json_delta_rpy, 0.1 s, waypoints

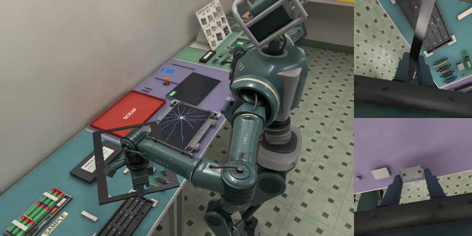R 235 -446 52, -1 -1 -100, -8 -100 1, 43. L 304 511 180, 0 0 -100, 64 -77 0, 16. Base. Camera -59 1031 937, 33 -73 -60, -92 -40 -1

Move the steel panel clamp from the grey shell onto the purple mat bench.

{"right": {"position": {"x": -0.4, "y": -9.2, "z": -35.0}, "rotation": {"roll": 0.6, "pitch": -0.6, "yaw": 0.0}, "grip": 0.30}, "left": {"position": {"x": 0.1, "y": -0.1, "z": 0.1}, "rotation": {"roll": 0.0, "pitch": 0.0, "yaw": -0.3}, "grip": 0.00}, "base": {"forward": -0.1, "left": -0.3, "turn_left": 0.0}}
